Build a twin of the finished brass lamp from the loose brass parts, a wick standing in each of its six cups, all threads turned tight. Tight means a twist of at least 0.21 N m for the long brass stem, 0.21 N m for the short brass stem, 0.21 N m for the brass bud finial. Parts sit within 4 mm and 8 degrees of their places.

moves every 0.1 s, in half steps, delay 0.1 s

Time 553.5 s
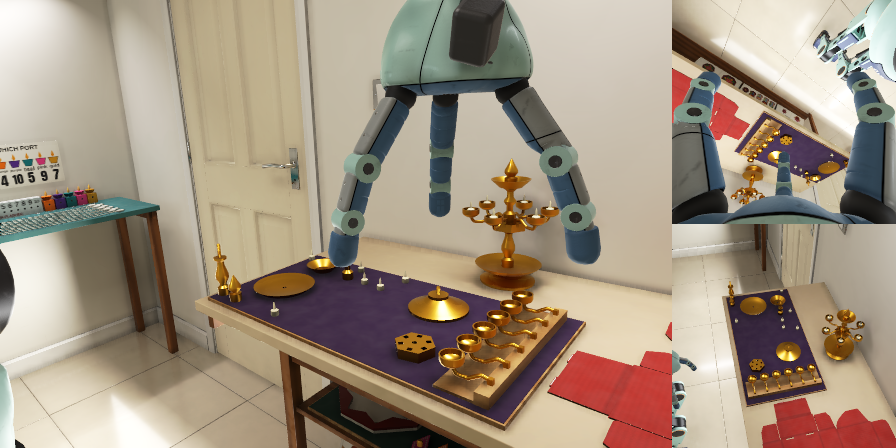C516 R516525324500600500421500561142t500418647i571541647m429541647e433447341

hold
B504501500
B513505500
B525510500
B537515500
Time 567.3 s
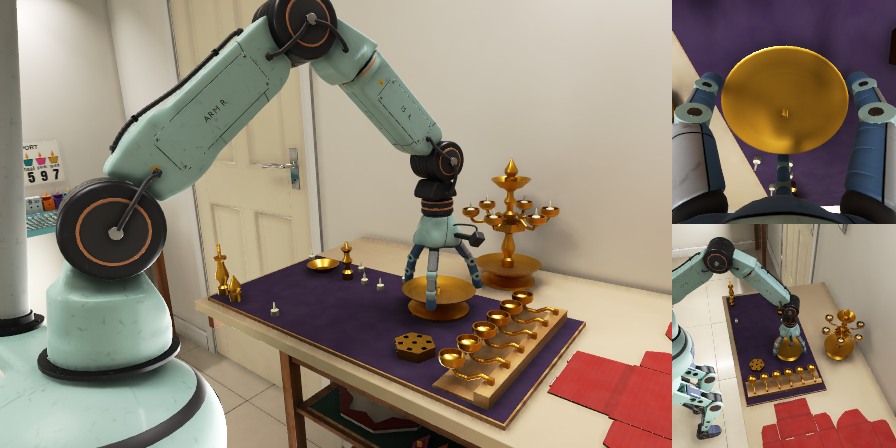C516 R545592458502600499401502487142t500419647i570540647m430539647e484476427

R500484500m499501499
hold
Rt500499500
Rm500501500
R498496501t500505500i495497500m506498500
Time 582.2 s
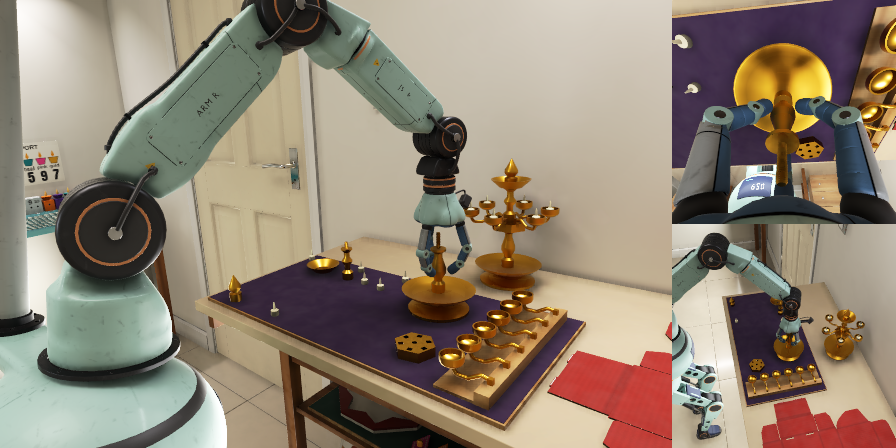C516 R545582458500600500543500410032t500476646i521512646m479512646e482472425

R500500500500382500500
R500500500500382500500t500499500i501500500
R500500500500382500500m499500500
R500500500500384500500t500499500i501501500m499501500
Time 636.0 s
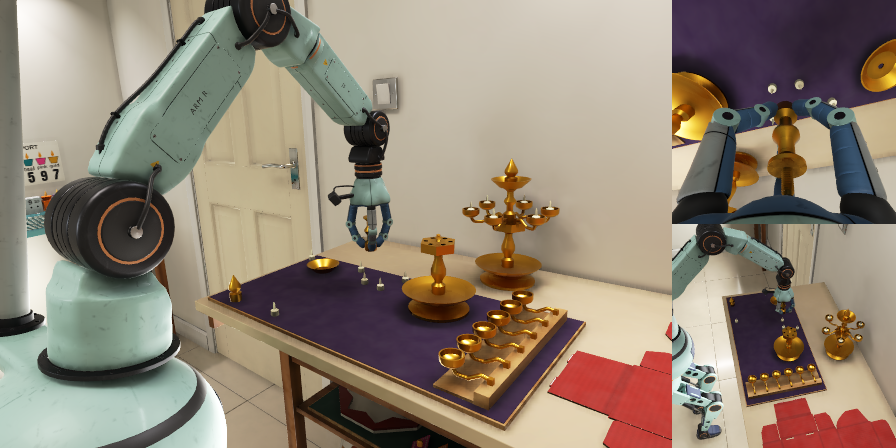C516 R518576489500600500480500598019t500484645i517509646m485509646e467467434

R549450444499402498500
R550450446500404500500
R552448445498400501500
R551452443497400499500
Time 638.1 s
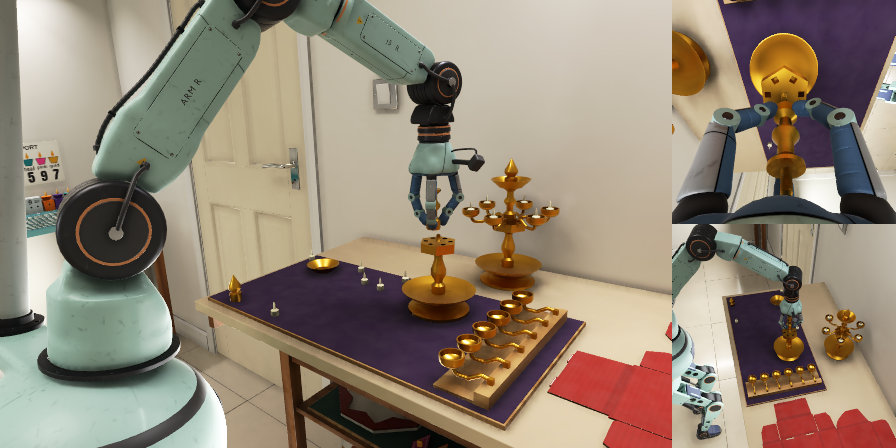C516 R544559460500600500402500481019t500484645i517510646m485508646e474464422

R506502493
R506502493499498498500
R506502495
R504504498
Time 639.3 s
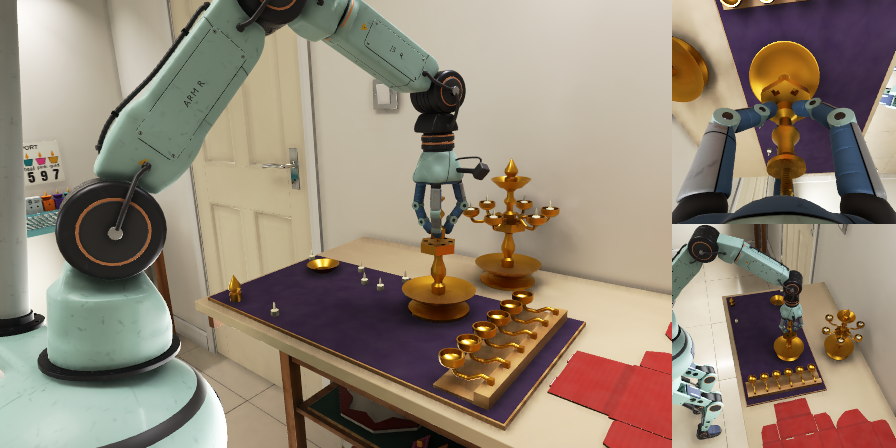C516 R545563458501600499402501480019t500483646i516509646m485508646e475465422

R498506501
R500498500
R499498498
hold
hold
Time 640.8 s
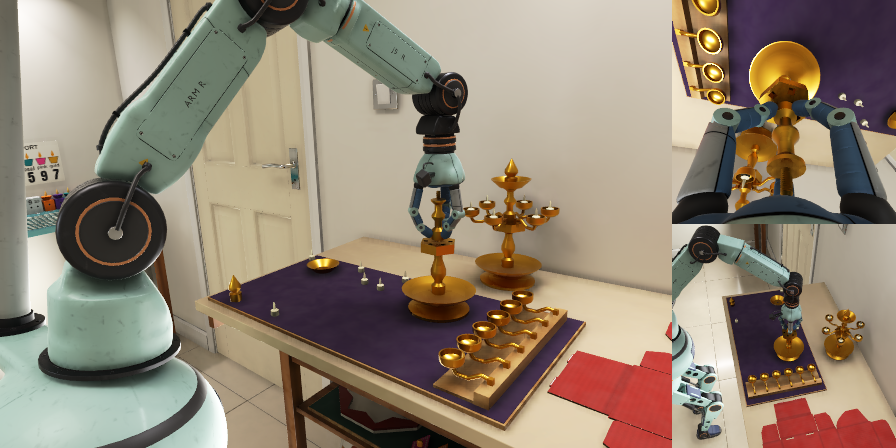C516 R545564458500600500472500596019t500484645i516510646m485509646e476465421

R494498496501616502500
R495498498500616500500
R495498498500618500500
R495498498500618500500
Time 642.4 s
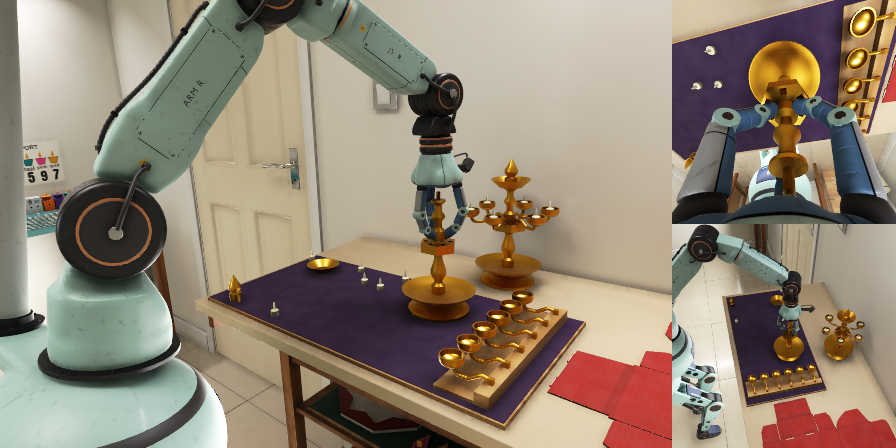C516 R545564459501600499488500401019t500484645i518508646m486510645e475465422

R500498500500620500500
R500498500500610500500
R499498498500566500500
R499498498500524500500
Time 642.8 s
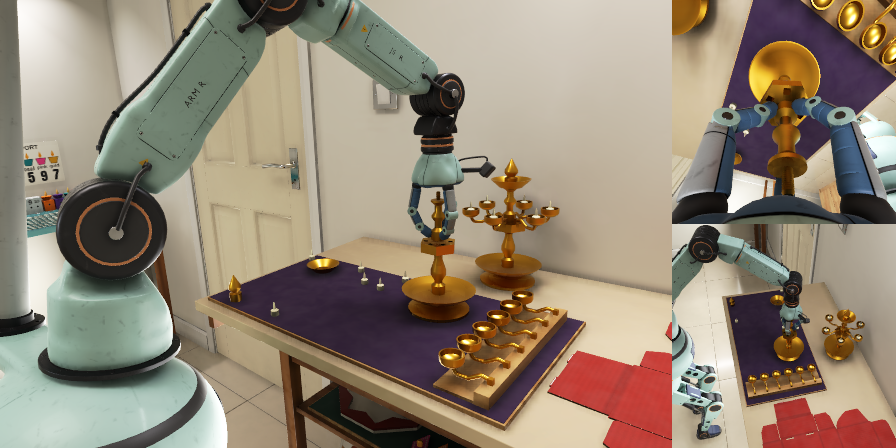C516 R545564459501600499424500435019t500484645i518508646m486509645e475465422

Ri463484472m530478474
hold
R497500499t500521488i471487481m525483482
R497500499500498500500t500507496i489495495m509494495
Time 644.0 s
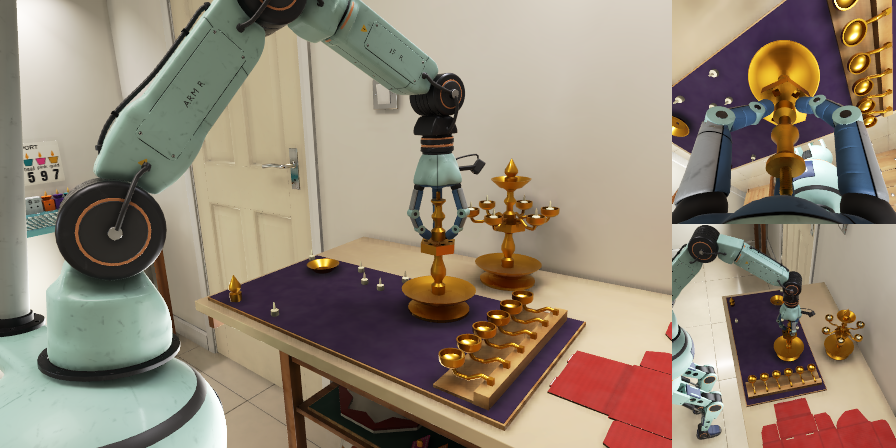C516 R545564458501600499501499400031t500478646i522511646m481512646e475465422

R499500498500382500500t500498501
R499500498500384500500t500498501m499500501
R500500500500384500500i500501501
R500500500500384500500
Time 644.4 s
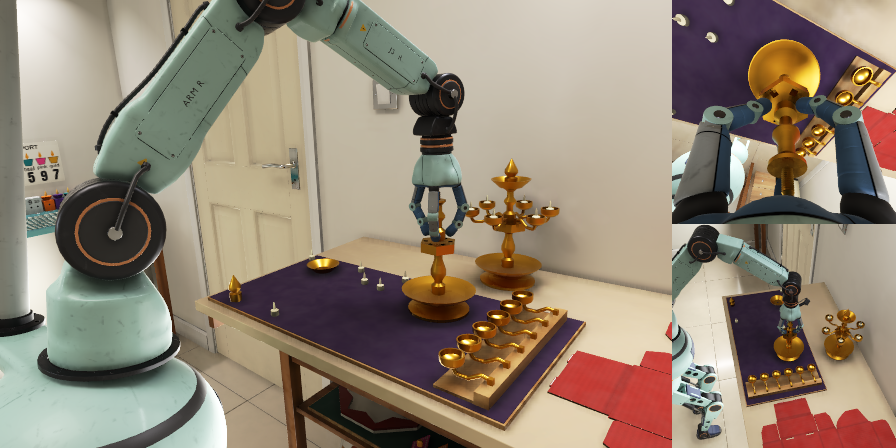C516 R545564458501600500578499438034t500475647i522512646m478513647e475465422

R500500500500382500500i500501500
R500500500500380500500
R500500500498382501500
R500500500498384501500
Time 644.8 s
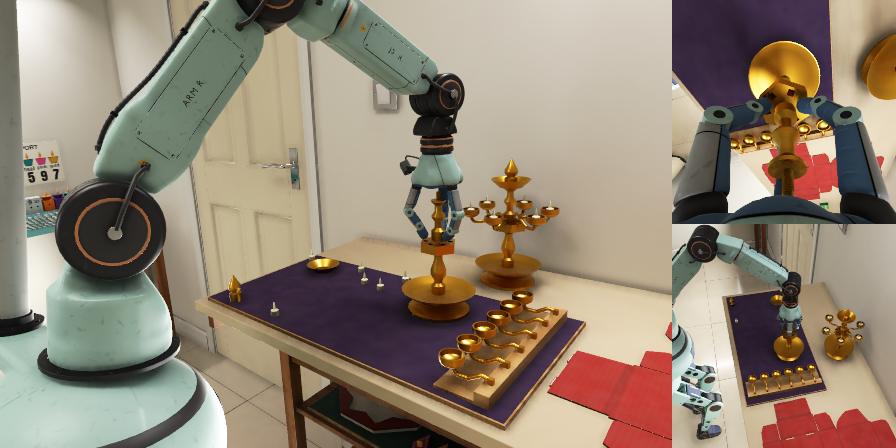C516 R544564458501600500597499523034t500475647i522513646m478513647e475465422

R500500500500382500500
R500500500500382500500
R500500500500384500500
R500500500500382500500
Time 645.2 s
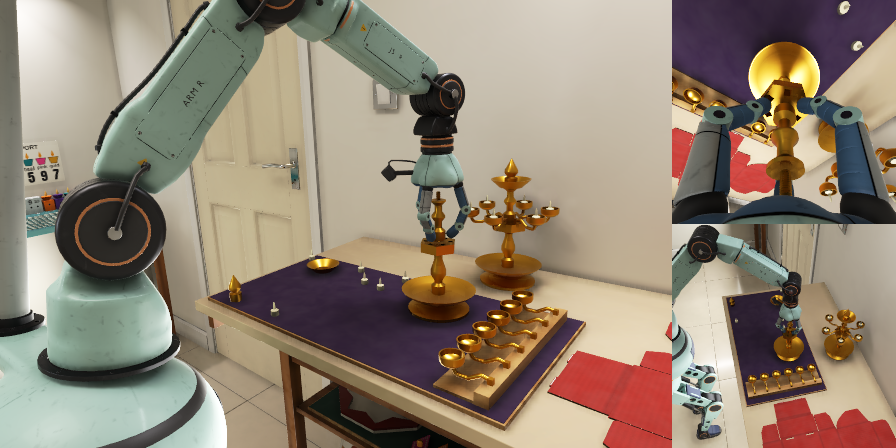C516 R544564458500600500543500590034t500475647i522513646m478513647e475465421

R502500499500382500500
R500500500500382500500
R500500500500382500500
R500500500500384500500
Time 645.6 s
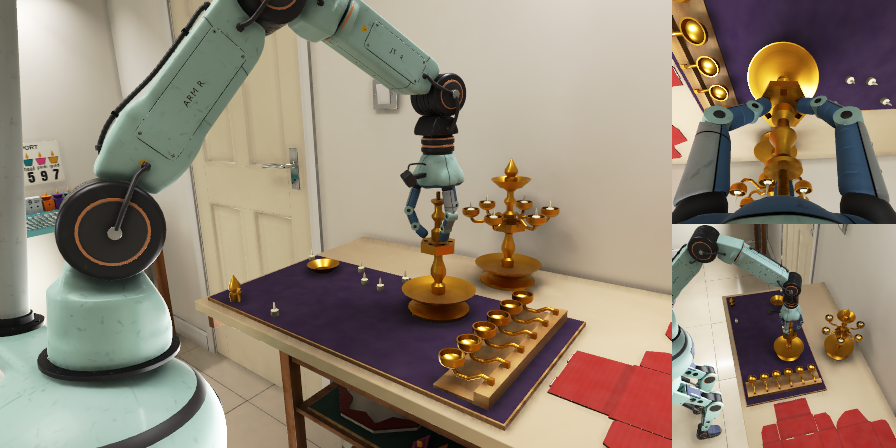C516 R544564458500600500457500590034t500475647i522513646m478513647e475465421

R500500500500382500500
R500500500500384500500
R500500500499384498500
R500500500499382498500
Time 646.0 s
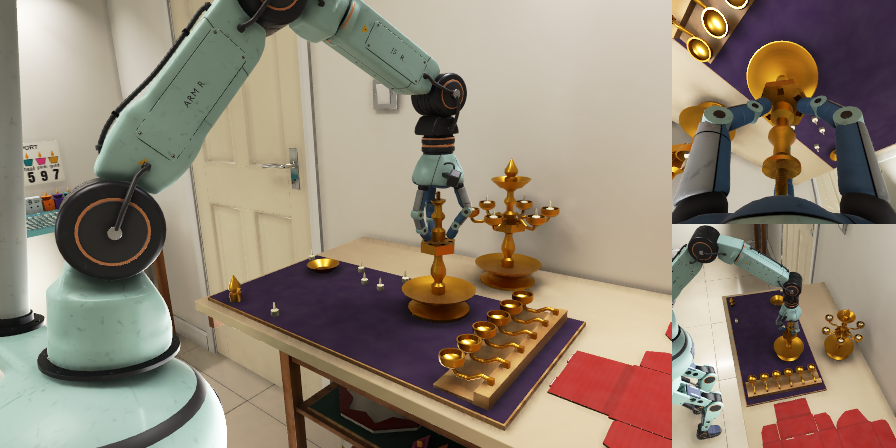C516 R545564458500600500403500523034t500475647i522513646m478513647e475465422

R500500500500390500500
R500500500500432500500
R500500500500476500500
hold
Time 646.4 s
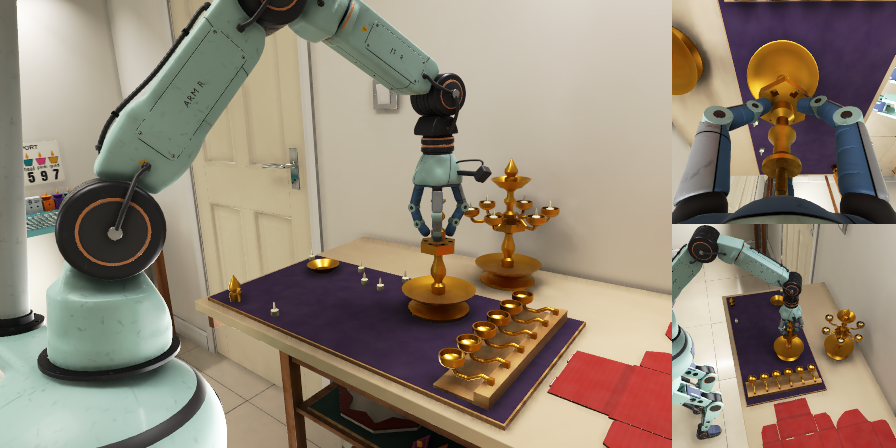C516 R545564458500600499405500470034t500475647i522513646m478513647e475465422

hold
R500500500500502500500t500505500i496498500m505497500
R500500500500506500500
R500500500500510500500t500505500i496498500m505497500
R500500500500520500500t500500499i496497500m505497499
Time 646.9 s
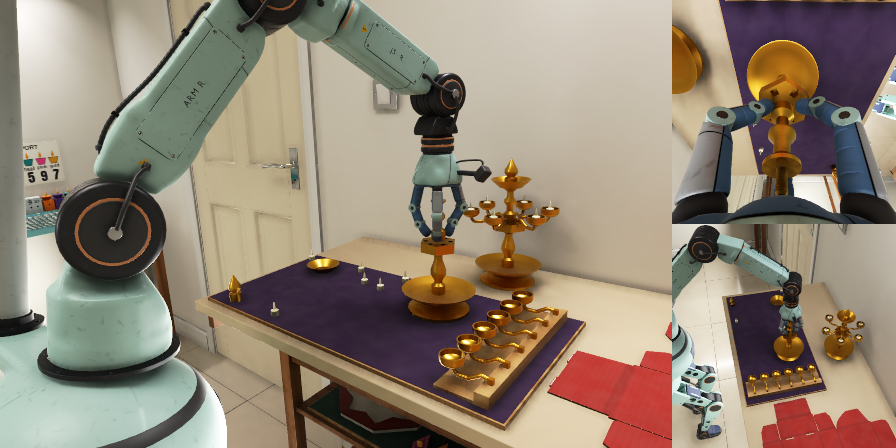C516 R545564458500600499404500473027t500478647i519511646m482510647e475465422

R500500500500558500500i496497500m505497499
R499500498500598500500i496497500m501499499
R499500498500614500500t500501500i499500499m501498499
R502500499500616500500t500513495i486493492m515489491
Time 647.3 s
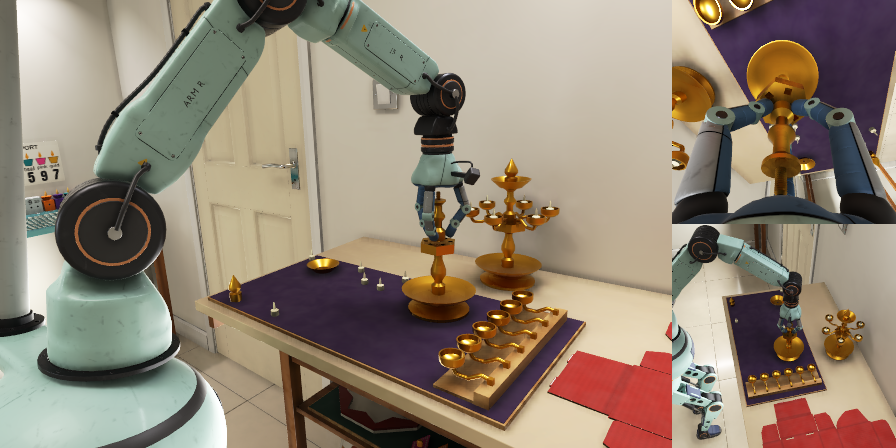C516 R544564458500600500403500525024t500477646i516508647m484511647e475465422

R503500501500616500500t500524488i474485481m528481480
R502500499500618500500t500529483i467481473m535476470
R502498499500620500500m533475470
R501498497500618500500
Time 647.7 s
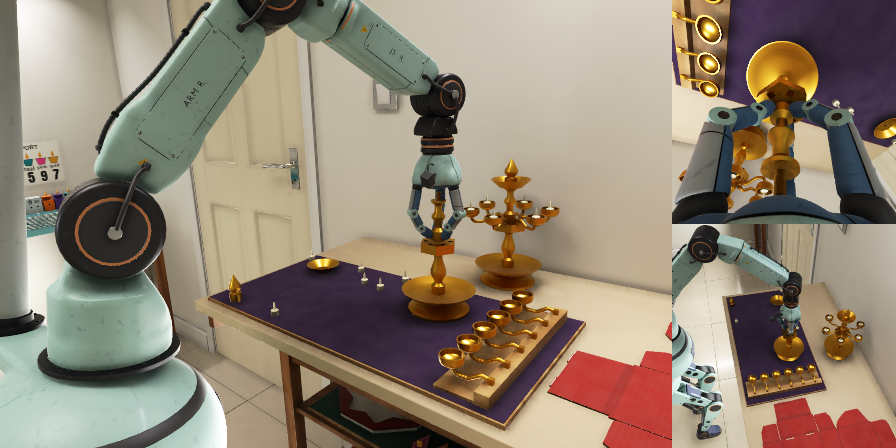C516 R544564459500600500460500591019t500480645i513507645m488512646e475465422

R501498497500616500500i469483474m531474471
R500498496500618500500
R500498496500616500500
R497498495500618500500m531472470
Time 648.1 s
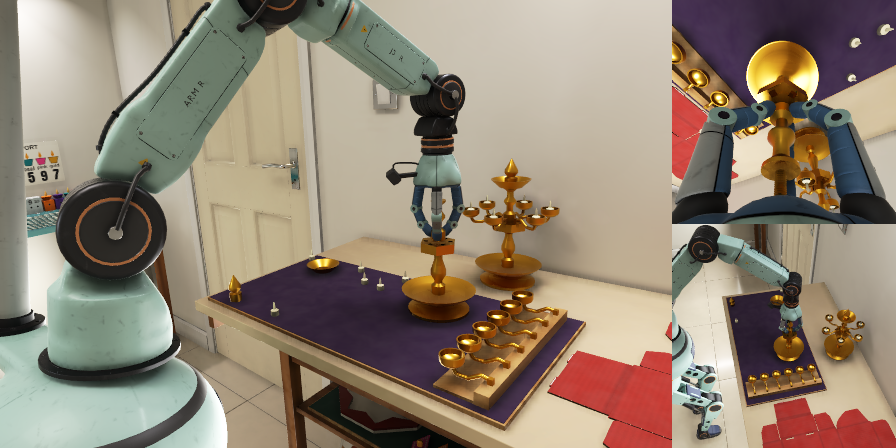C516 R545564459501600500546499589019t500481645i513508645m488513646e475465422

R497498495500618500500
R497498495501618502500
R496498495501618502500
R495498494500618500500
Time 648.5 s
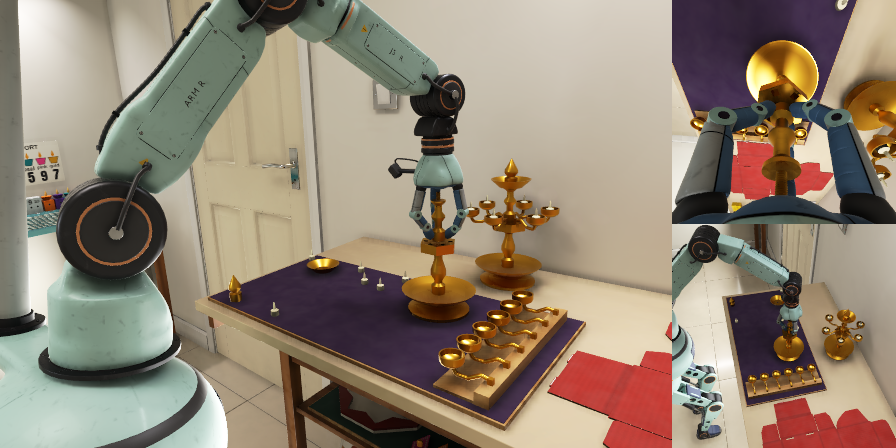C516 R545564459501600501598499520019t500481645i513508645m488512646e475465422

R494498496500616500500i468483474m530471470
R494498496501616502500
R492498497501618502500
R493498499501618502500
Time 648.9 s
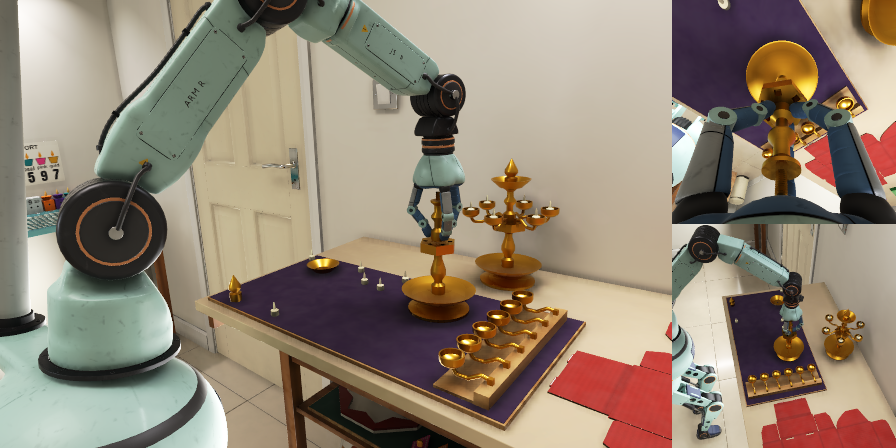C516 R546564458501600500577499436019t500481645i513508645m488512646e475465422

R493498499501620502500
R494498501500616500500
R492498502498616501500m529470470
R493498503500616500500
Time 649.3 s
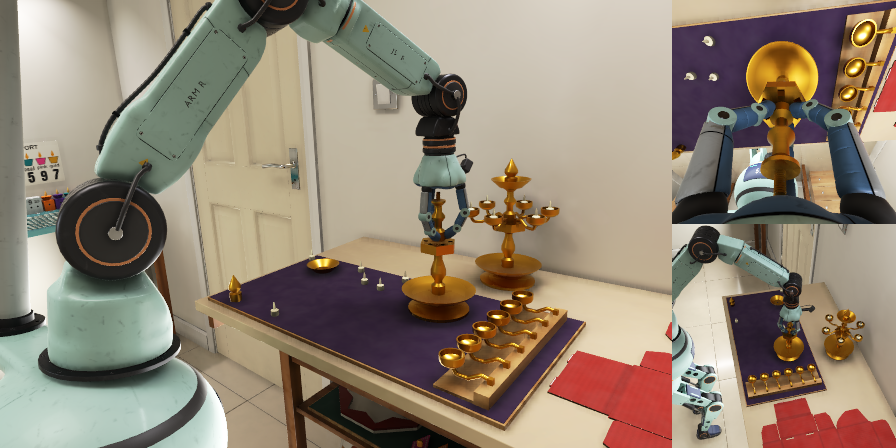C516 R545564458501600499497499400019t500480645i513508645m488512646e475465422

R495498503500616500500
R495498504500608500500
R495498504500570500500i469484475
hold
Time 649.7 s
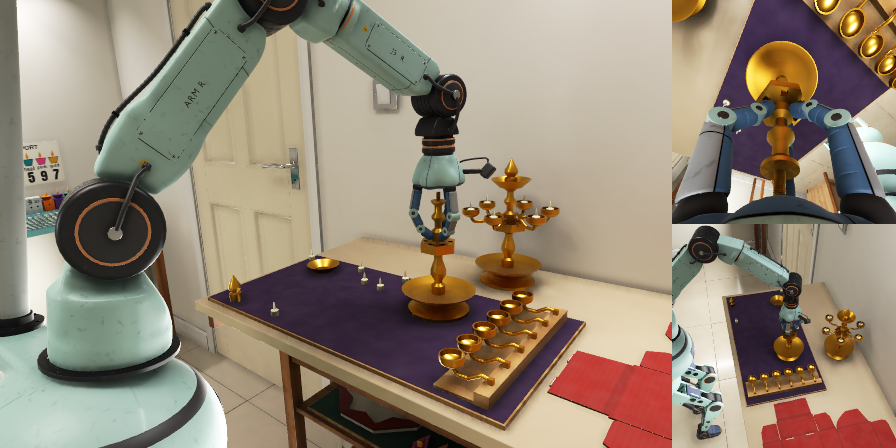C516 R545564457500600499425499433018t500480645i513507645m487511646e475465422

hold
R498498505
R498500501500500500500
hold
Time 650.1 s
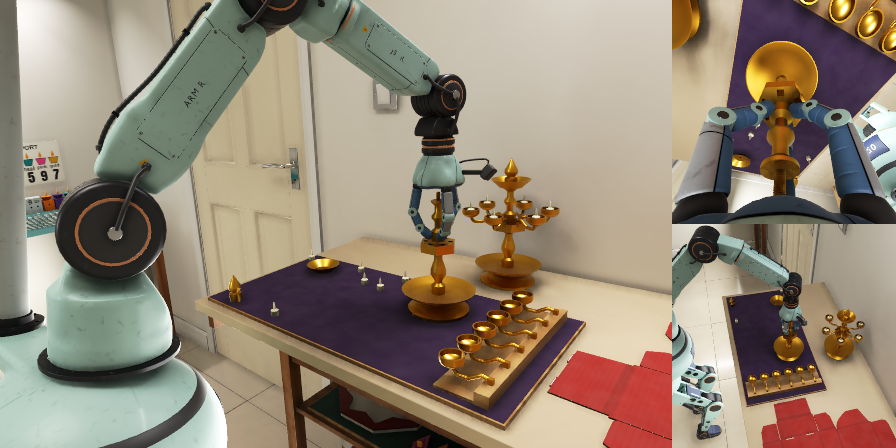C516 R545564457500600499422500437018t500480646i512507645m487510646e475465422

hold
Ri470485476m530471469
R500500500500500500500
hold
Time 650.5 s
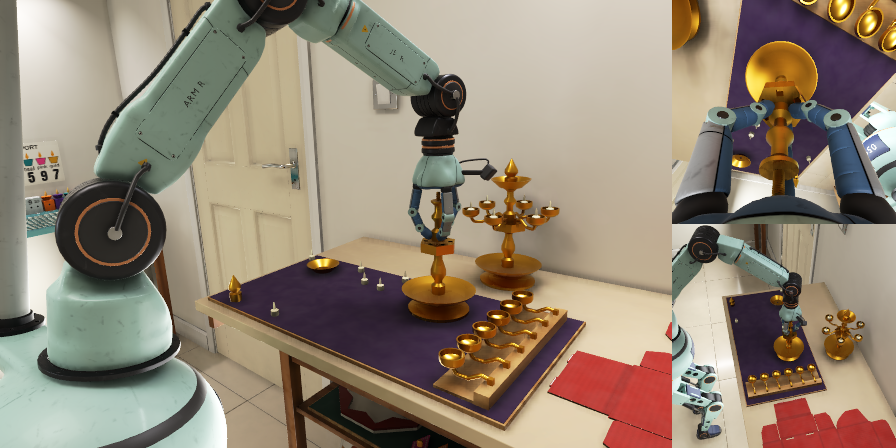C516 R545564457500600499422500437018t500479646i512507644m486510646e475465422

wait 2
Rt500527485i472486479m531473470
R500498504500498500500t500514494i486493492m516485489
R499498507500494500500t500499500i500500501m500500501
R498498505500490500500t500498500i502501500m498501500
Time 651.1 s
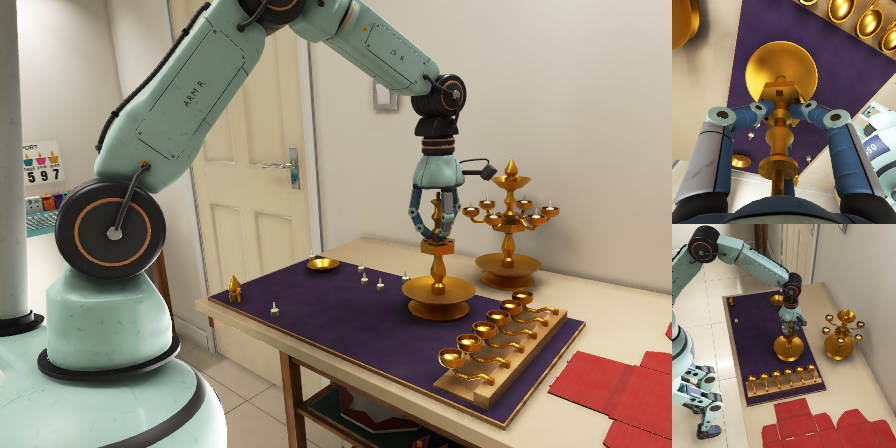C516 R545564457500600499423500436020t500479646i512508645m485510646e475465422

R498500505500478500500t500496500i503501499m497501500
R500500504500440500500
R501500502500402500500i500500499
R500500500500386500500t500502500i499498499
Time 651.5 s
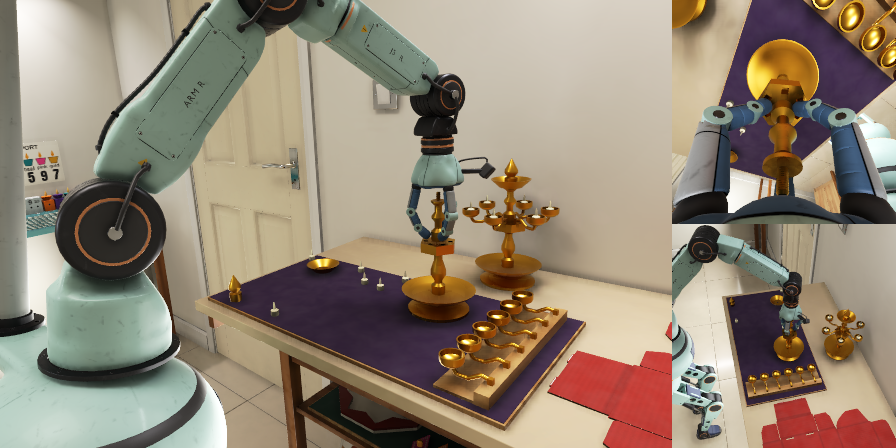C516 R545564458500600499448499414028t500475646i517512645m483511647e475465422

R500500500500384500500
R500500500500384500500i498497499
R500500500500384500500
R498500501500382500500
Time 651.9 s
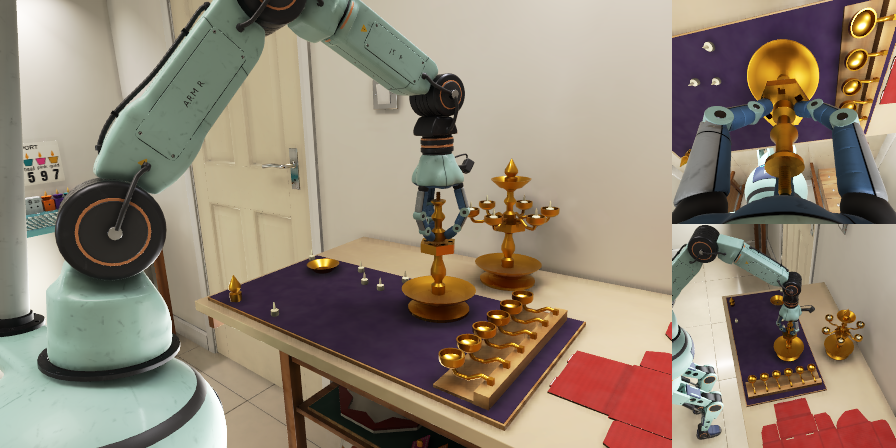C516 R545564458501600499533499406027t500477646i517512645m482511647e475465422

R498500501501382502500i498495499
R498500501501382502500i497495498
R498500501500380500500i497494498
R498500501500384500500
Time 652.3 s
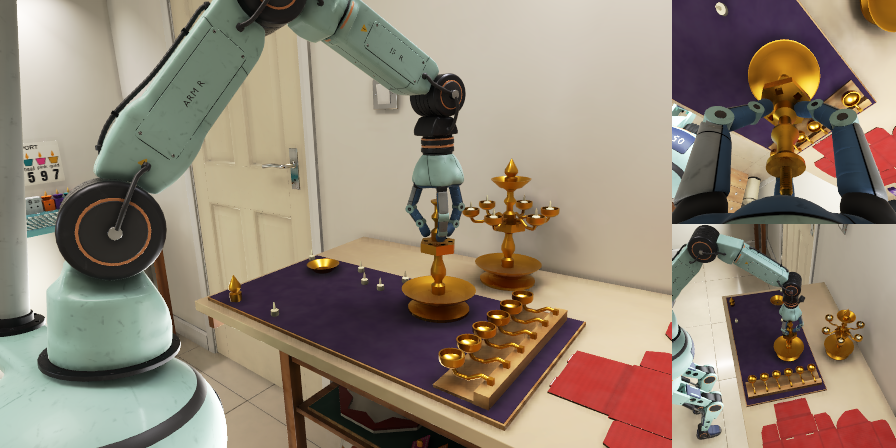C516 R545564458501600500594499467027t500477646i516512645m482511647e475465421

R497500499498382501500i497493498
R497500499498380501500
R497500499500384500500i497493497m500500499
R499500498500384500500
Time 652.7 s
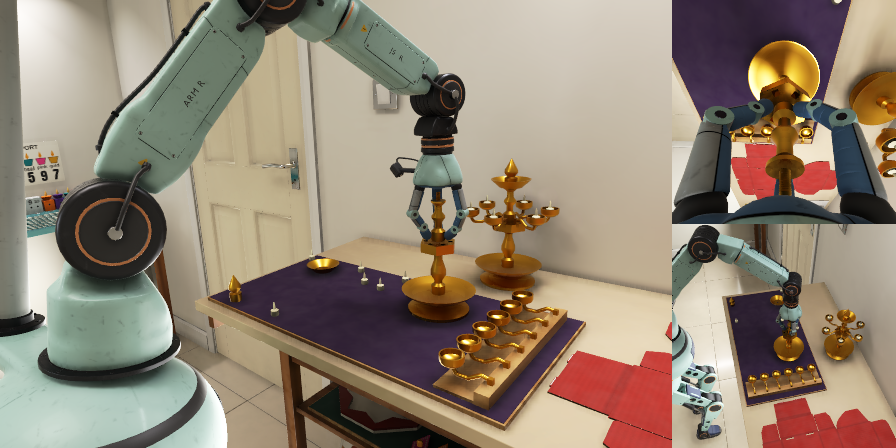C516 R545564458501600500585499553026t500477646i516510645m482512647e475465422

R499500498500384500500
R499500498500380500500
R499500498500382500500
R501500497500382500500
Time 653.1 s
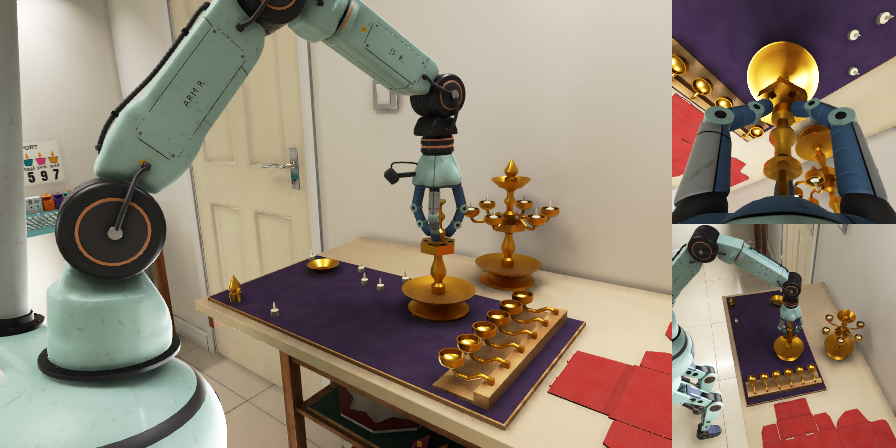C516 R544564458500600501512499599026t500477646i516508644m481512646e475465421

R501500497499382498500i497497499m502500500
R502500499499384498500i497498499
R500500500500382500500i497498499m501500500
R500500500500380500500
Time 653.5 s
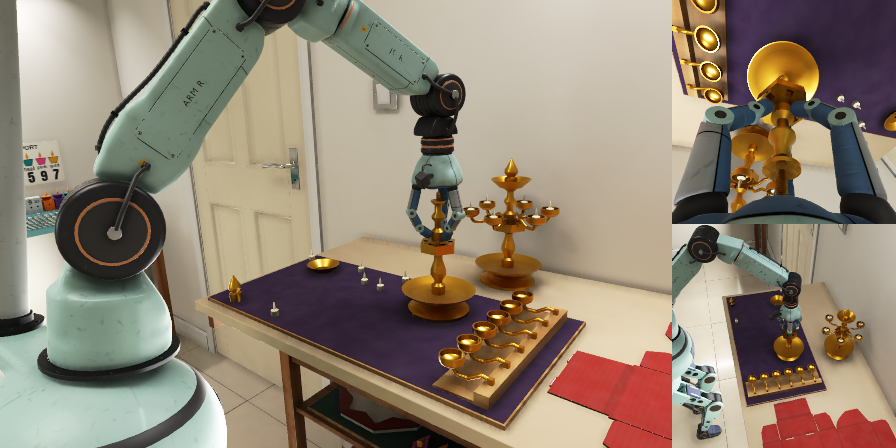C516 R544564458500600500430500572025t500477646i515509644m482512646e475465422

R502500499500382500500i498498499
R502500499499384498500
R503500501499392498500
R501500502500432500500
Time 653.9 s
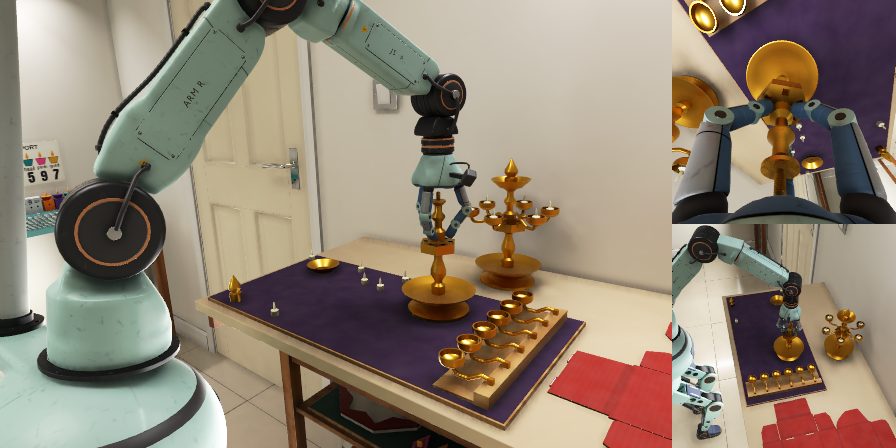C516 R544564458500600500400500491025t500477646i514510644m482512646e475465422

R501500502500476500500t500501499
Ri499497499
hold
Rt500498501i504499502m503497500
